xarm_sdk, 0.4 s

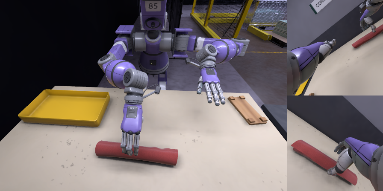R 760 -16 76, 20 0 -98, 98 0 20, 68, tips 15 5 125, 21 88 126, 4 88 125, -13 88 122. L 555 250 113, 44 0 -90, -90 0 -44, 30, tips 56 -104 75, 27 -143 97, 4 -154 102, -18 -145 98. Base. Camera 997 48 507, -75 -10 -66, -12 99 -2
right.set_servo_cartesian([760.3, -15.5, 76.1, 168.3, 0.0, 90.1])
right.set_gripper_position(600)
right.move_thumb(14.9, 5.3, 124.6)
right.move_index(21.2, 88.2, 125.7)
right.move_middle(3.7, 87.9, 125.2)
right.move_ring(-12.7, 88.5, 121.7)
left.set_servo_cartesian([555.3, 249.7, 112.7, -154.0, -0.1, -90.1])
left.set_gripper_position(264)
left.move_thumb(55.8, -103.5, 74.6)
left.move_index(26.6, -143.1, 96.8)
left.move_middle(4.4, -153.5, 102.1)
left.move_ring(-18.1, -144.9, 97.8)
base.move(0.0, 0.0, 0.0)

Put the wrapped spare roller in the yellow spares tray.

right.set_servo_cartesian([765.9, -11.6, 62.3, 168.1, -0.1, 89.9])
right.set_gripper_position(599)
right.move_thumb(14.9, 6.1, 124.6)
right.move_index(21.1, 88.4, 125.7)
right.move_middle(3.7, 87.2, 125.3)
right.move_ring(-12.6, 87.8, 121.7)
left.set_servo_cartesian([555.6, 249.5, 112.9, -154.0, -0.1, -90.1])
left.set_gripper_position(259)
left.move_index(26.8, -143.1, 96.3)
left.move_middle(4.4, -153.4, 102.2)
left.move_ring(-17.9, -144.4, 98.3)
base.move(0.1, 0.0, 0.0)
